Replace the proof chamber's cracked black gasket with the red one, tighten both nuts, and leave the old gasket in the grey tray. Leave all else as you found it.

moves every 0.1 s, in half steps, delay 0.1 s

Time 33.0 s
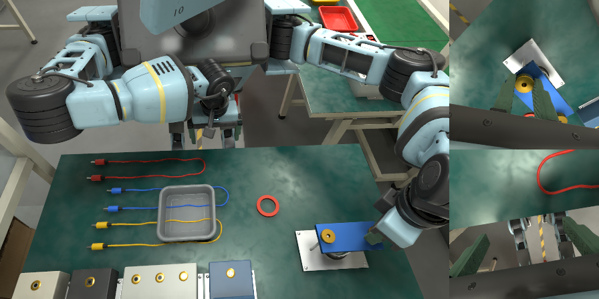C556 R497652359500600501401500489110e427584326 L578631287500600500433500425025e600592359

L502500501502386501500
L502500501503386499500
L502500501503386499500e498492504
L501500503502386501500
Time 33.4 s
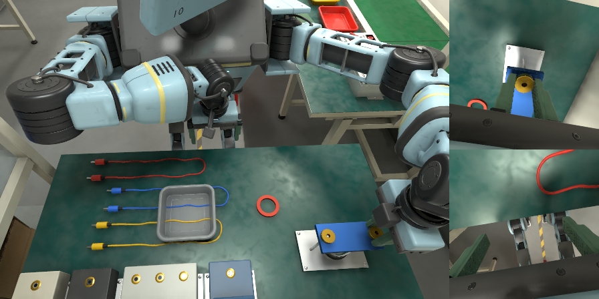C556 R496652359500600501401500489110e427585326 L578631287500600499512499401025e600591359

L501500503502384501500
L501500503504384502500e497492501
L501500503504382502500
L501500503504380502500
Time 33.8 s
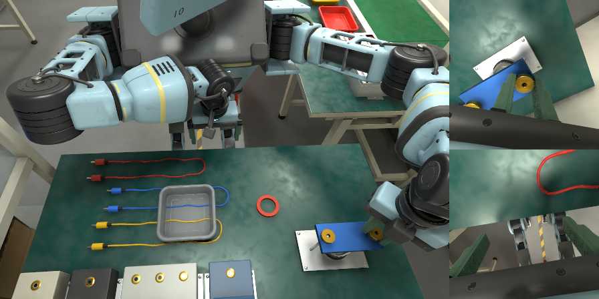C556 R497652359500600501401500489110e427585326 L578631286500600499583499445025e599589360

L500500504502380501500e499492502
L500500504502380501500
L498500504501380503500
L498500504501380503500e499490502
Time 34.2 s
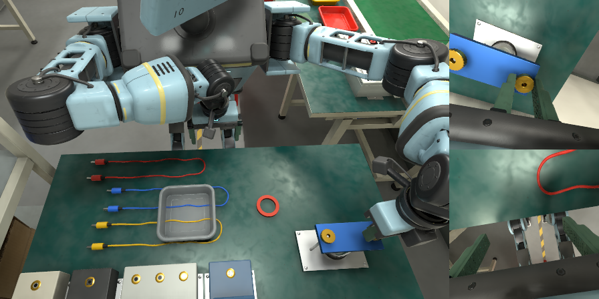C556 R496652359500600501401500489110e427585326 L578631286501600499595500531025e599588360

L498500504503380504500
L498500504503380504500
L498500504502382501500e498490504
L498500504502380501500
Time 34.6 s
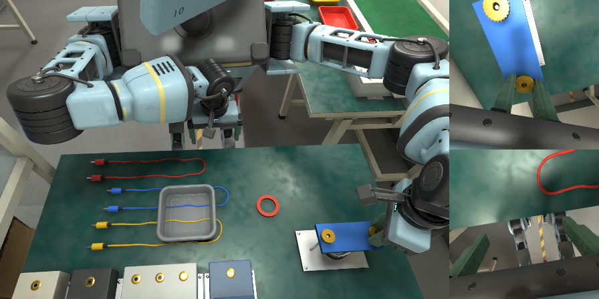C556 R497652359500600501401500489110e427585326 L578631287500600500535500594025e599586360

L496500503502380501500
L497500501502382501500e496490500
L497500501502408501514
L497500501502456501500
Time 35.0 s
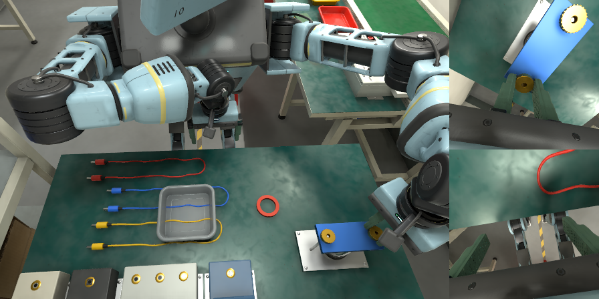C556 R497652359500600501401500489110e427585326 L578631287500600499449501586025e598584361

L499500502502488501500
hold
L500500500500528500500
L500500500500576500500e500502500
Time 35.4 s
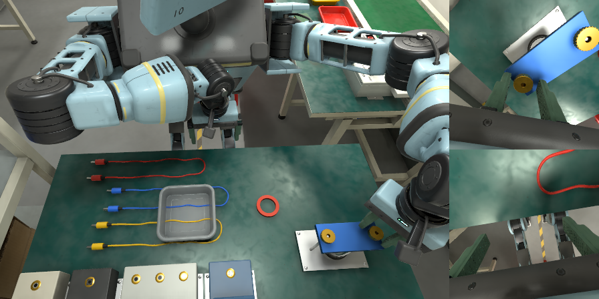C556 R497652359500600501401500489110e427585326 L578631287500600500432500574039e598584361

L500500500500608500500
L500498500498618499500
L500500500498620499500e503506499
L500500500500620500500
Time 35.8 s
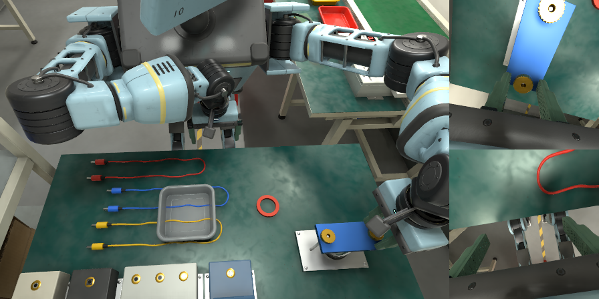C556 R496652359500600501401500489110e427585326 L578631287500600500496500600039e599585361

L500500500500620500500
L500502500500620500500e502506501
L500500500498620499500
L498498499498620499500
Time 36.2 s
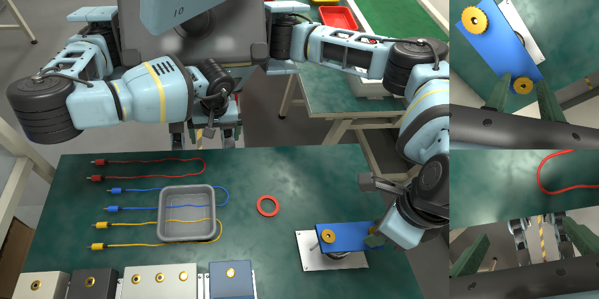C556 R497652359500600501401500489110e427585326 L578631287500600500576500566039e599587360

L500502500500620500500e501508498
L501500498500618500500
L500500500498620499500
L500500500498620499500e501506498
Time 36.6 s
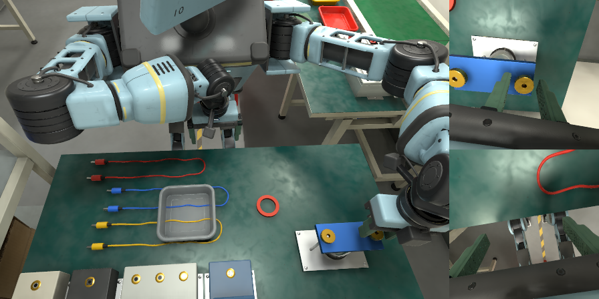C556 R497652359500600501401500489110e427585326 L578631287500600500598500482039e599588360

L502500501500618500500
L500500500500616500500
L500500500498614499500e501504498
L500500500498612499500
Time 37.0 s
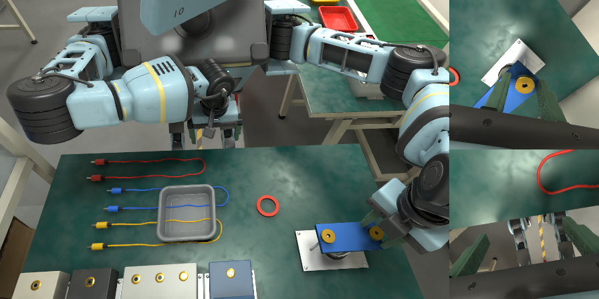C556 R496652359500600501401500489110e427585326 L578631287500600500548500412039e599591359

L500498500498614499500e500498500
L500502500498614499500
L500500500498614499500
L500500500500612500500e500506500
